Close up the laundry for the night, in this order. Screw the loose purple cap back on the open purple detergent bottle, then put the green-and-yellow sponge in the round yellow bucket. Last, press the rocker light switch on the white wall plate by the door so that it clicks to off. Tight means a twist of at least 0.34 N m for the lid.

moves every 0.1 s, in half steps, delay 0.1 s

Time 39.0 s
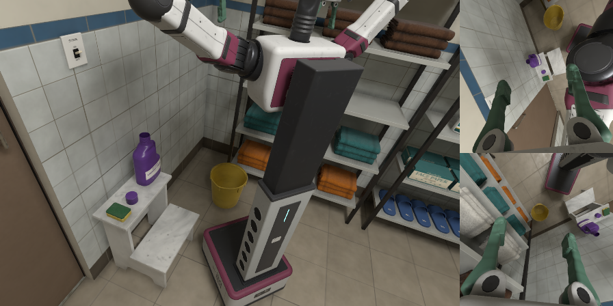C538 R598543533500600500409500458100e642498493 L483530453490590542585530456100e460519395

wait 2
L499502503499502498500
L499504507498502496500
L497504513496504493500
L497506517495506489500
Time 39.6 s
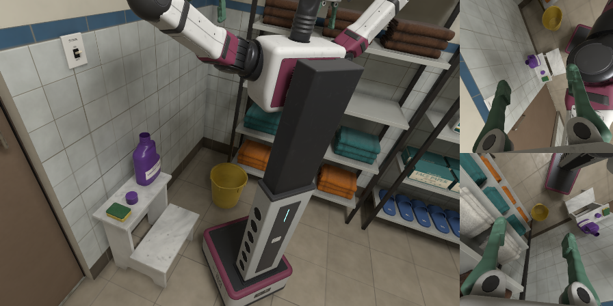C538 R598543533500600500409500458100e642498493 L483530454492591541585528455100e459519396

L497510521495508487500
L495514525495510485500
L495516530493510481500
L496520531493510477500
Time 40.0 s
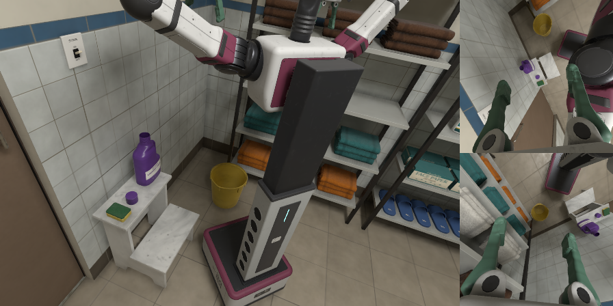C538 R598543533499600500409500458100e642498493 L482533459505593536584516448100e453520401

L499524534491512473500
L498528537492512471500
L498532537492510466500
L500536540490510462500e460556549
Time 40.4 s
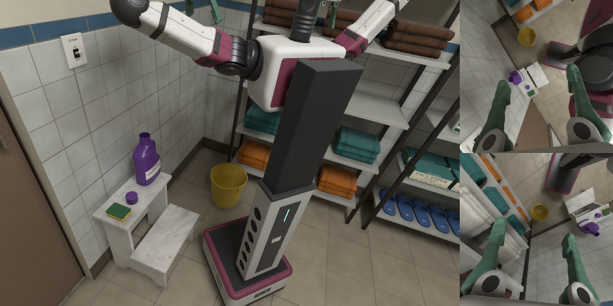C538 R598543533499600500409499458100e642498493 L482539467529591529580494441100e444527411

L502540539489510461500
L506544538489508456500
L507546537489506452500
L509550536488502450500
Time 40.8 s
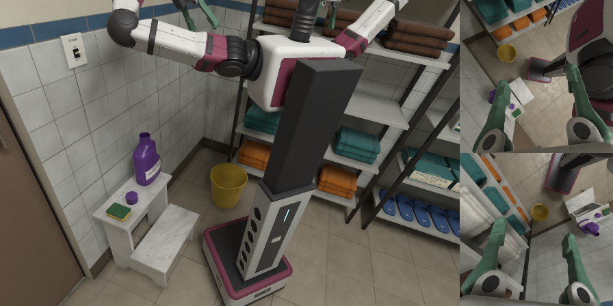C538 R598543533499600500409499458100e642498493 L483549475559579517568462437100e435542423

L510554533487500448500
L511554530488498445500
L514556527486494442500
L514558524485490440500
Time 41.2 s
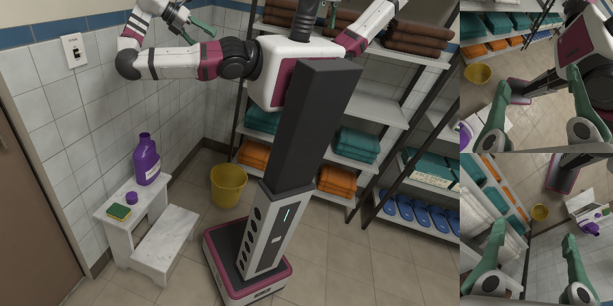C538 R597543533499600500409499458100e642498493 L485561483587548511545431443100e434568429

L515558521485486440500
L516558519485482440500
L514556515483480439500
L509552518470472432500
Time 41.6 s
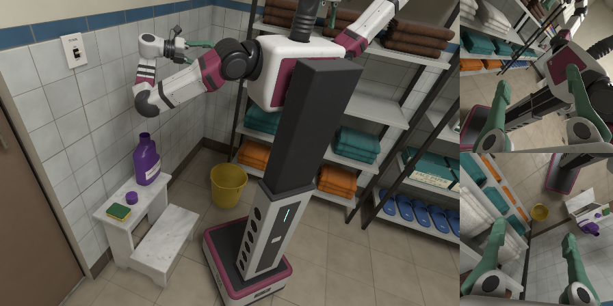C538 R597543533500600500409500458100e642498493 L489574487598504519512411456100e445596427

L490542525443462419500
L460526531418462409500
L436516532411472408500
L422522528416478408500
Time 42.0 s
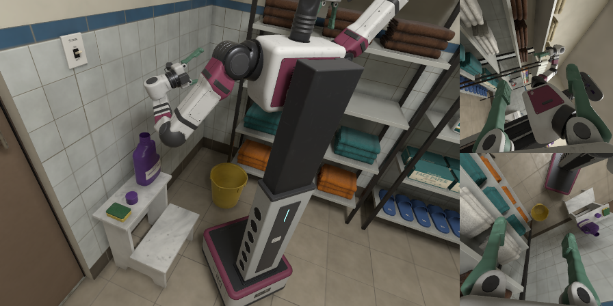C538 R598543533500600500409499458100e642498493 L483582493576463553457410500100e466613414

L417532522422480407500
L416550516426482407500
L420574507430478410500
L428604494430468419500
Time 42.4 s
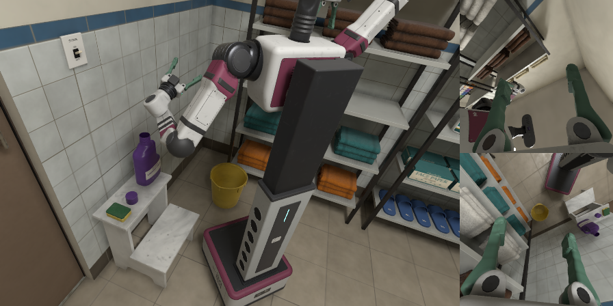C538 R597543533500600500409500458100e642498493 L465592497538464585409471528100e475613401

L437634478426460434500
L447650457426456455500
L451650435429452475500
L454634418435452490500
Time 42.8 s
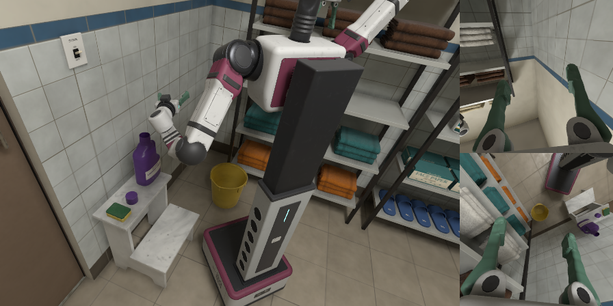C538 R598543533500600500409500458100e642498493 L452623490499509600403523497100e484608388

L457612405443452498500
L460588399453454504500
L467564398462458508500
L470544401469462509500
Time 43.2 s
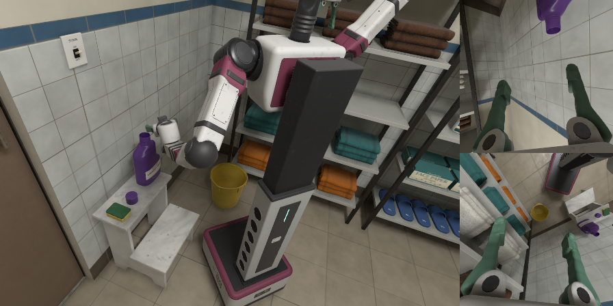C538 R598543533500600500409500458100e642498493 L443646469466546582412514455100e491601378

L475530410475468513500e518468473
L480518420480472514500e516474478
L484508432486476512500e515476481
L487502444490482512500
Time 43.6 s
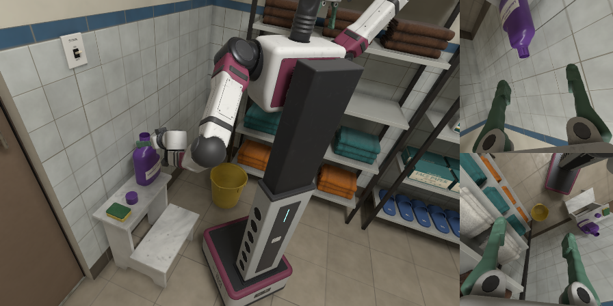C538 R598543533500600500409500458100e642498493 L438651450443555561425496434100e496594372

L491500455492486511500
L495498467495490507500
L497498481498494505500
L500500491499496503500
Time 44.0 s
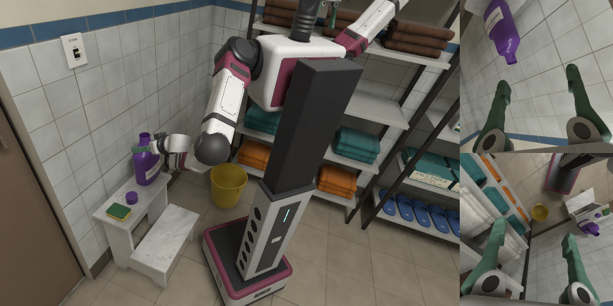C538 R598543533500600500409500458100e642498494 L436651441434553553432488428100e498590369

L500500496498498501500
hold
hold
hold
R500504500 L499504503
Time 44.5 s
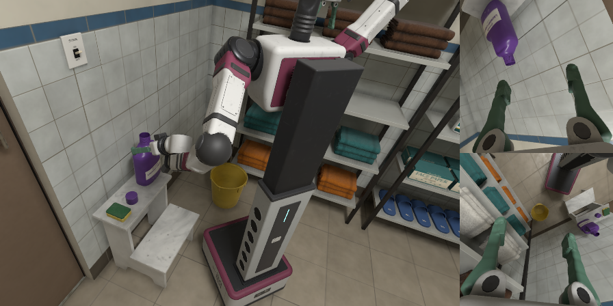C538 R598543533500600500409500458100e642498494 L436651440433553552433486427100e499590369

R500510500e500512500 L499510503e497512499
R500520500e499524498 L500520500e498520496
R500528500e499532498 L501528497e499528498
R500536500e500536500 L500536500e499536498
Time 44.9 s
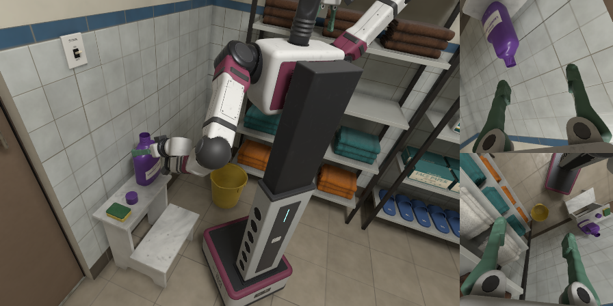C538 R598546533500600500409499458100e642501494 L436654440433553552433487427100e499593369

R500544500e501540502 L500544500e498542501
R500552500e504544504 L500552500e497546504
R500546500e504542503 L500546500e498542501
R500538500e500538500 L500538500e499538498
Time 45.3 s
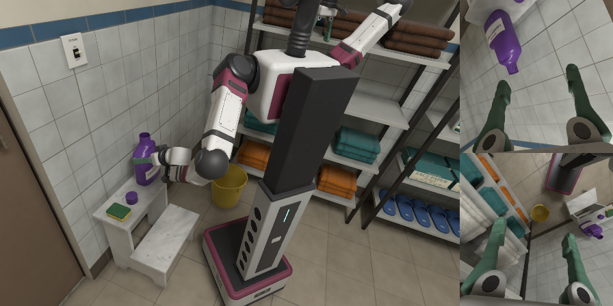C538 R598558533500600500409500457100e642510494 L436665440433553552433486427100e499602369

R500536500e499538498 L500536500e499536498
R500538500e500540500 L500540500e500538500
R500540500e500540500 L500542500e498540501
R500540500e500540500 L500538500e499538498
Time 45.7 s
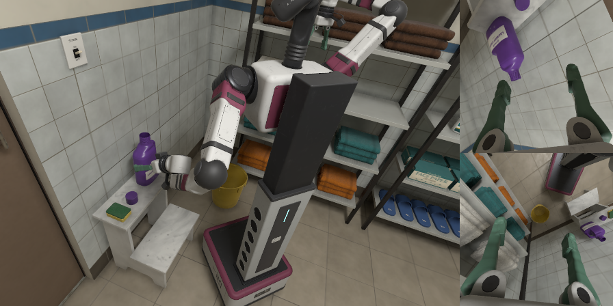C538 R598566533499600500409500458100e643519494 L436674440433553552433487427100e499611370

R500540500e500540500 L500538500e499538498
R500538500e500540500 L500538500e499538498
R500540500e500540500 L500540500e500540500
R500538500e500540500 L500540500e500538500
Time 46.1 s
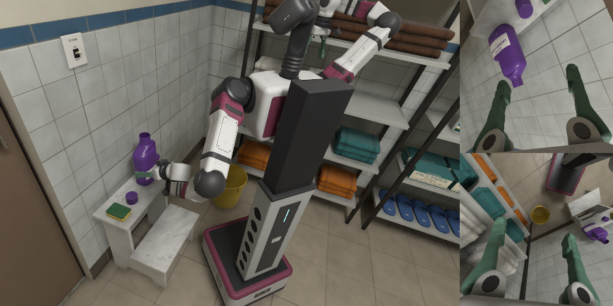C538 R598575533499600500409499458100e643528494 L436683440433553552433487427100e499620370

R500536500e499538498 L500538500e499536498
R500538500e500540500 L500540500e499538498
R500542500e500540500 L500542500e500540500
R500538500e500540500 L500538500e499538498
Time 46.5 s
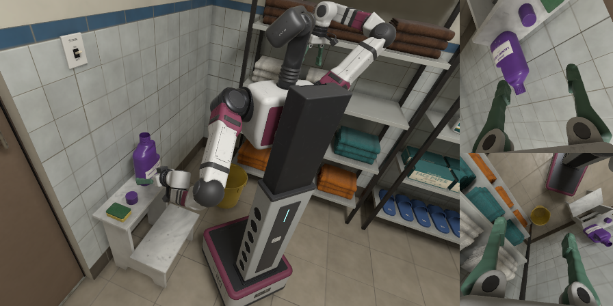C538 R598584533500600500409500458100e642536494 L436692440433553552433486427100e499629370

R500538500e499540498 L500536500e499536498
R500540500e500540500 L500540500e500540500
R500540500e500540500 L500540500e500538500
R500538500e500540500 L500538500e499538498
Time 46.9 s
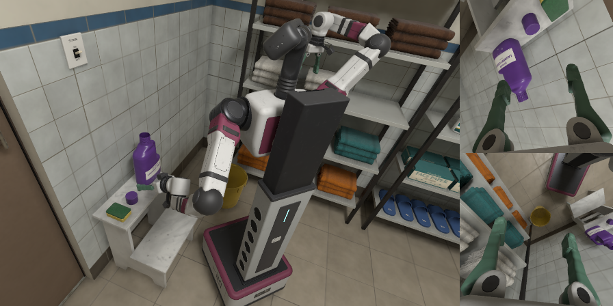C538 R598593533500600500409500458100e642546494 L436701440433553552433487427100e499638370

R500540500e500540500 L500540500e499538498
R500538500e500540500 L500540500e500538500
R500538500e500538500 L500538500e500538500
R500536500e499538498 L500534500e499536498
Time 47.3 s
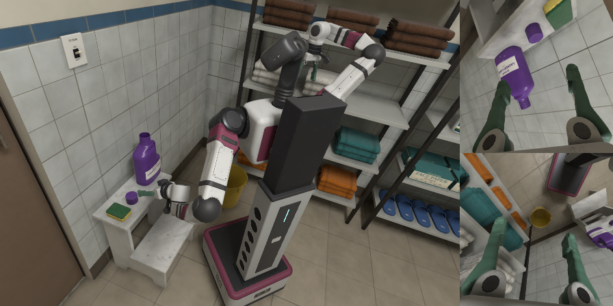C538 R598602533499600500409499458100e642554494 L436709440433553552433487427100e499647370

R500528500e496536496 L500528500e500532496
R500518500e496526496 L502520499e500522496
R500510500e499512498 L502510499
L500502500
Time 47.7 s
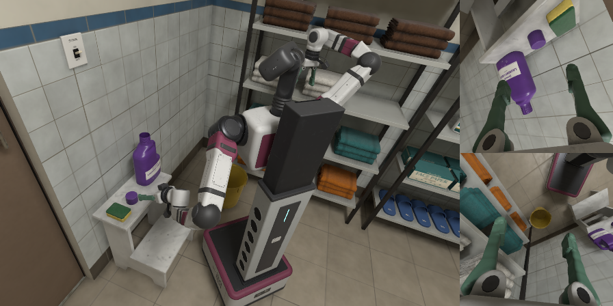C538 R598607533500600500409499458100e642562493 L436715440433553552433486427100e499654369

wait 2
R500500500
hold
L496502502502498499500
L490506503503494496497
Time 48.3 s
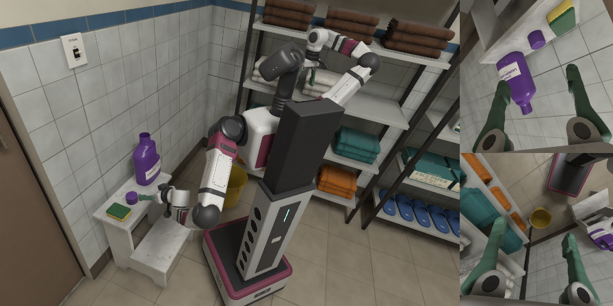C538 R598607533500600500409500458100e642562493 L436715440433553552433486427100e499654369

L479510504505490493500
L467514505509484491493
L457520508511478490500
L454528510512472487496
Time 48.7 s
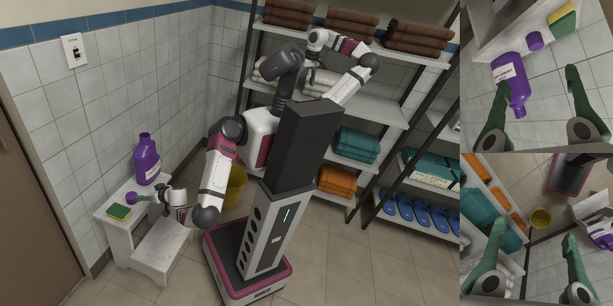C538 R598607533500600500409500458100e642562493 L431717441431554549439493421094e498658372

L454528510512470485500
L456528511512470483497
L461526511509470482500
L464524509506470481497
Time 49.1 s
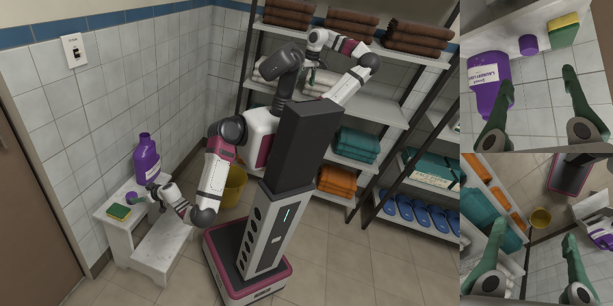C538 R598607533499600500409499458100e642562493 L421723444428558539457507410087e496668380

L469522509506470481500
L473518509505470479500
L477514507504470478500
L481512507504472478495
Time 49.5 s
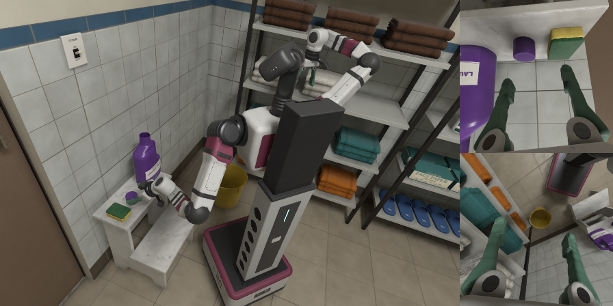C538 R598607533499600500409499458100e642562493 L414728446430566527480517404084e490674388

L484512508504474478500
L487510509506474477500
L488510508506474477500
L490508507503474476500
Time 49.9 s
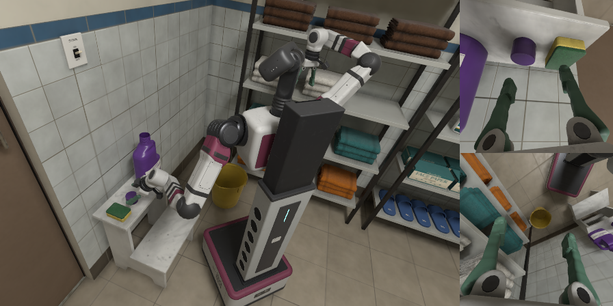C538 R598607533499600500409499458100e642562493 L410730448439577516504523403079e482676394

L493508508503474476500
L493508508505476475500
L493506508505476475500
L495506507503476476500
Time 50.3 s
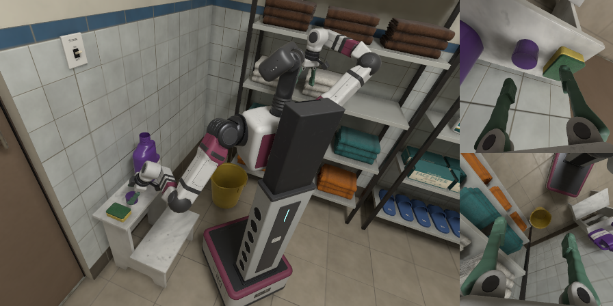C538 R598607533500600500409500458100e642562493 L408732450452587508527524407079e473675399

L496506506503476474500
L496504504501474475500
L494504505501474475500
L494504505503476474500
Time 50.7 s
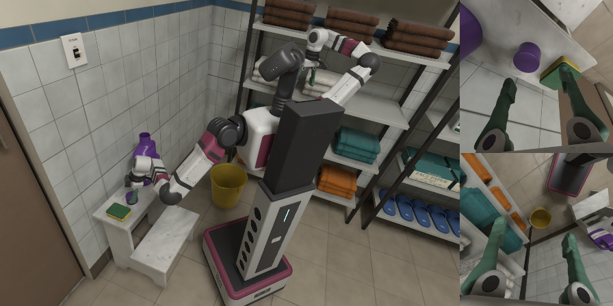C538 R598607533500600500409500458100e642562493 L407734451468595502549518415079e465672405

L494504505503476476500
L495502507502476477500
L496500506502478477500
L496500506503480479500
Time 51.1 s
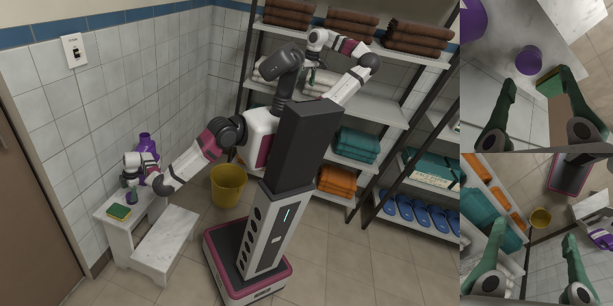C538 R598607533499600500409500458100e642562493 L406735452487599499567508426079e457669412

L498500505502484486500
L498498505502490490500
L499498503502494495500
L500500500
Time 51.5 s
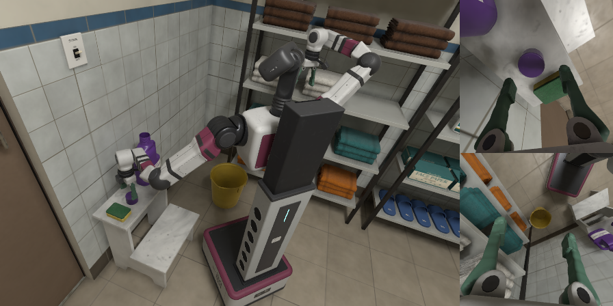C538 R598607533500600500409500458100e642562493 L405735454498600500576501435079e453667417

hold
hold
L502506504500500500497
L501514506500500500496
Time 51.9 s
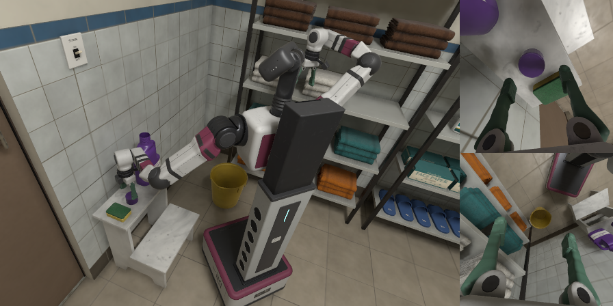C538 R598607533500600500409500458100e642562493 L405735454500600500577500436079e453667417

L501524511
L502532513
L502538513
L503542510498500501495
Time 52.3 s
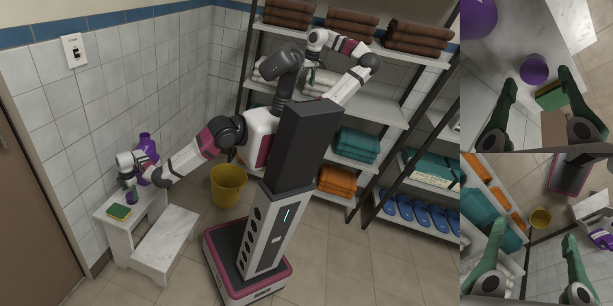C538 R598607533500600500409500458100e642562493 L405741456500600501577500436075e455670422

L501538506
L501530502
L500520500
L500512500
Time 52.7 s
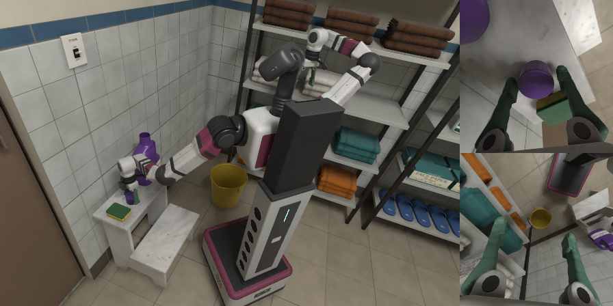C538 R598607533500600500409500458100e642562493 L406749457500600500577499436070e456673428

hold
hold
L500500500500500500460
L500500500500500500460
L500500500500500500460
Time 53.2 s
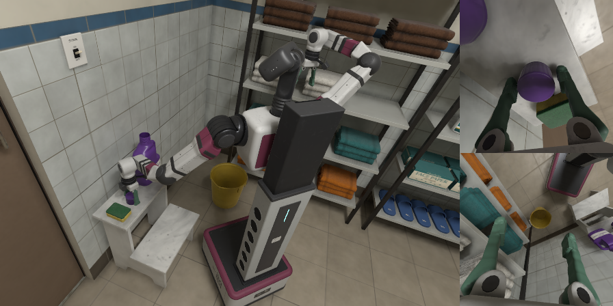C538 R598607533500600500409500458100e642562493 L406750457500600500577500436070e457674430

L500500500500500500460
L500500500500500500460
L500500500500500500490
L500500500500500500490
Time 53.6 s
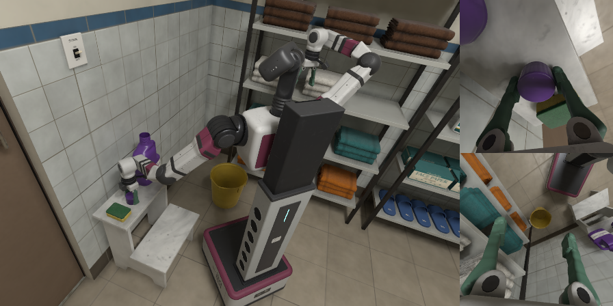C538 R598607533500600500409500458100e642562493 L406750457500600500577500436056e457674430

L500500500500500500490
L500498500
L499494498
L500486496
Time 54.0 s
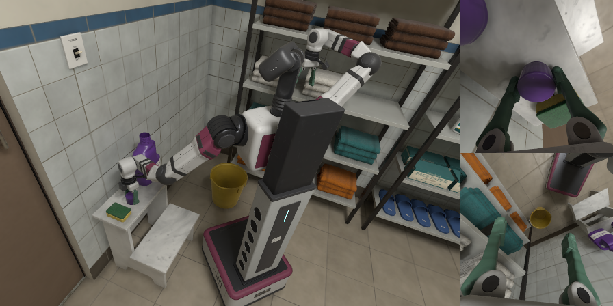C538 R598607533500600500409500458100e642562493 L406750457500600500577500436056e457674430

L499476494
L499468494
L500464491
L498466492
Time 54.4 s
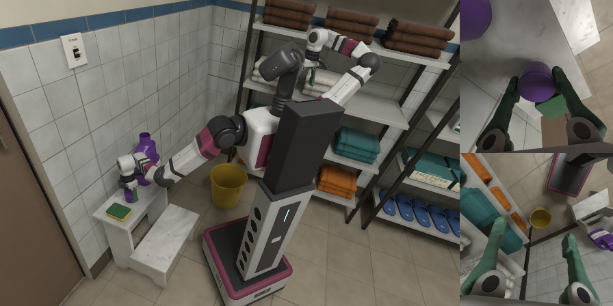C538 R598607533500600500409500458100e642562493 L406744456500600500577500436056e456672425

L499474494
L501484497
L499492498
hold
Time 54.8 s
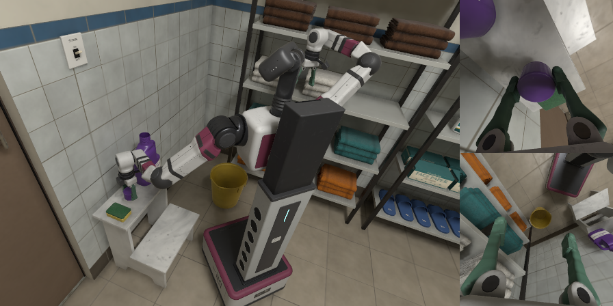C538 R598607533500600500409500458100e642562493 L405739455500600500577500436056e454669420

L500500500
hold
hold
R500492500e500492500 L500492500e499492498
R500478500e500478500 L500476500e499478498
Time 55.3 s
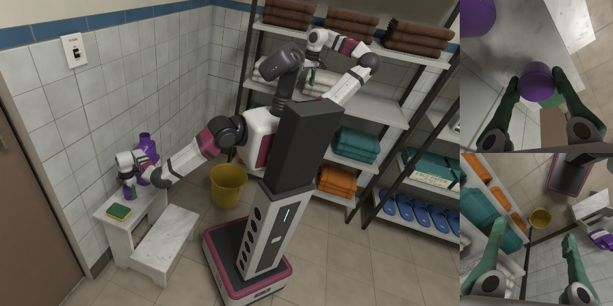C538 R598607533500600500409500458100e642562493 L405738455500600500577500436056e454669420

R500464500e499464498 L500462500e499464498
R502452499e496456497 L500452500e497456495
R502450499e496456497 L500450500e497456495
R499458498e499458498 L500458500e499458498
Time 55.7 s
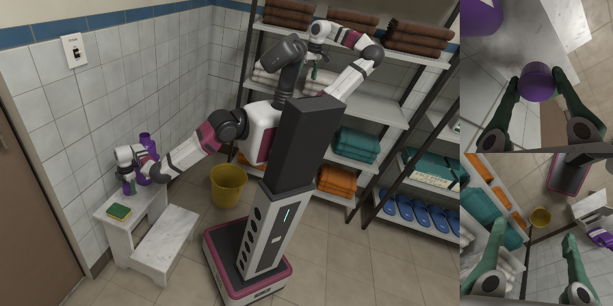C538 R598598533500600500409500458100e641555493 L405729455500600500577500436056e454662419

R500460500e500460500 L502462499e500460500
R500462500e501462502 L500464500e500462500
R500464500e500462500 L500462500e500462500
R500464500e500462500 L501462502e500462500
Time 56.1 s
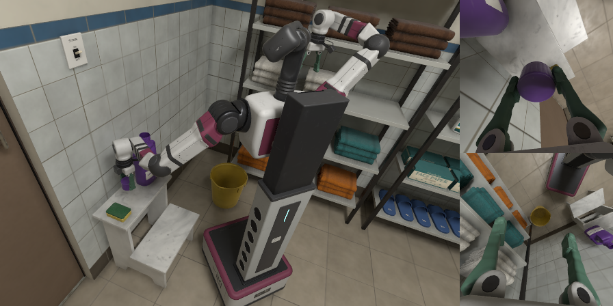C538 R598589533500600500409500458100e641546493 L405720455500600500577500436056e454653419

R500464500e501462502 L500464500e500462500
R500470500e504464504 L500472500e503466505
R500484500e506476504 L500484500e504478507
hold
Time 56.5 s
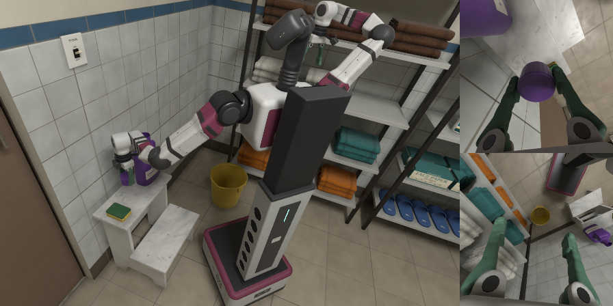C538 R598582533500600500409500458100e641538493 L405714455500600500577500436056e454645420

hold
R500500500 L500500500
hold
hold
L500494504500498500500
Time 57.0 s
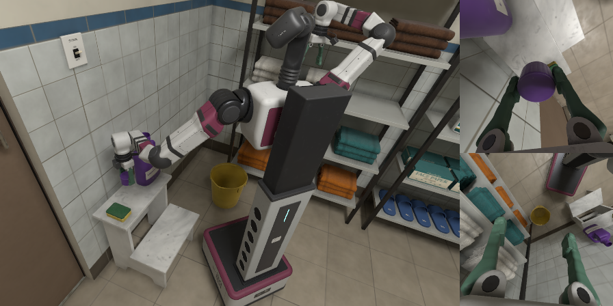C538 R598582533500600500409500458100e642537493 L405713455500600500577500436056e454644420

L500486509500494500500
L501474515500490500500
L503464523502484499500
L504452534502478499500
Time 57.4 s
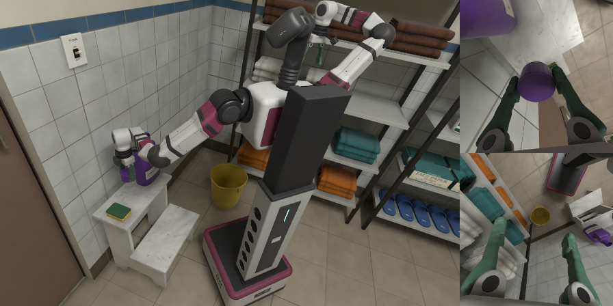C538 R598582533500600500409500458100e642537493 L405709458500600500581500441056e454643420

L504442543501472497500
L506438546501468497500
L507438550502468499500
L508440552500468500500
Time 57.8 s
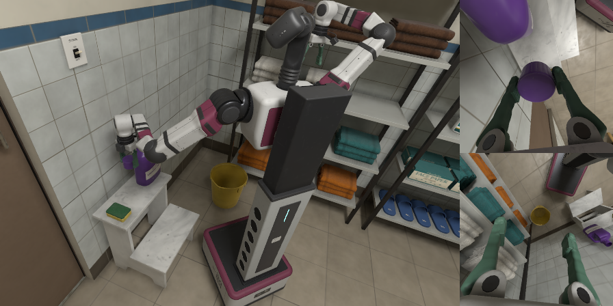C538 R598582533500600500409500458100e642537493 L407696467500600501592500460056e450640422

L511444553500466500500
L513450556500466500500
L514454558499470498500
L514460554499474498500
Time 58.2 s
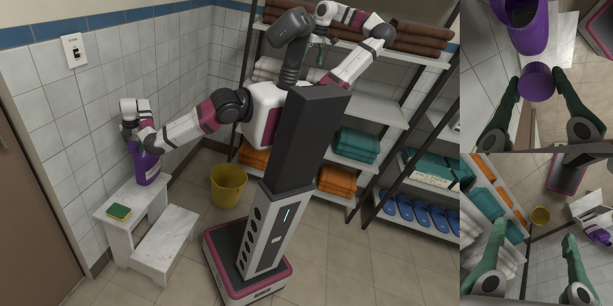C538 R598582533500600500409500458100e642537493 L409684480500600501599500485056e447638430

L512470546497478499500
L509478536498484501500
L505484524500488500500
L502492513
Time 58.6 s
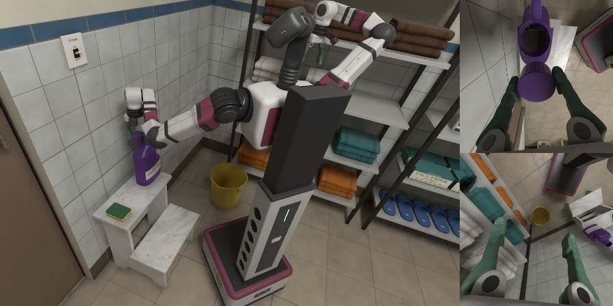C538 R598582533500600500409500458100e642537493 L412678489500600500600500500056e447638441

L502496504
hold
L500500500
hold
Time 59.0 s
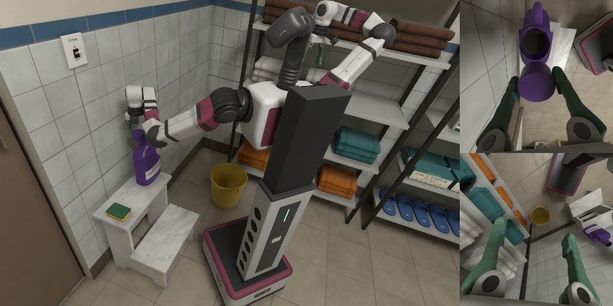C538 R598582533500600500409500458100e642537493 L412677490500600500600500502056e447638442

L501500506
L502500513
L505500524
L508500538
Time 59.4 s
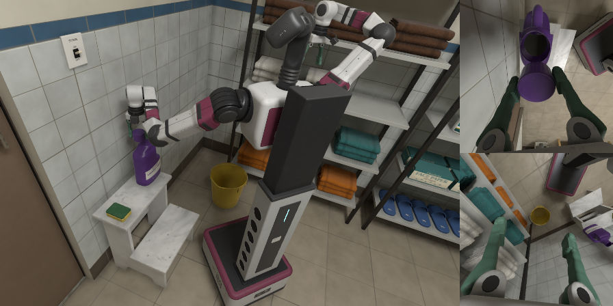C538 R598582533500600500409500458100e642537493 L412677492500600500600500502056e448638444

L511500544
L510500542
L507502532
L504504521
